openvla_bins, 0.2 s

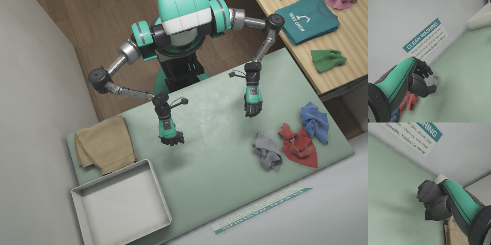R -52 77 1065, 7 46 88, 20 86 -47, 6, tips 20 41 122, 19 64 126, 4 59 125, -13 56 122, -28 57 110. L 322 -55 1120, 2 71 70, -1 -70 71, 30, tips 15 -24 124, 21 -69 125, 4 -69 125, -12 -69 122, -28 -72 109. Base. Camera 1206, -2 -29 -96

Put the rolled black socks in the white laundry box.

128 128 128 128 128 128 0 128 128 128 128 128 128 128 128 128 128 128 128 128 128 128 128 128 128 128 128 128 81 128 128 128 128 128 128 128 128 128 128 128 128 128 128 128 131 122 128
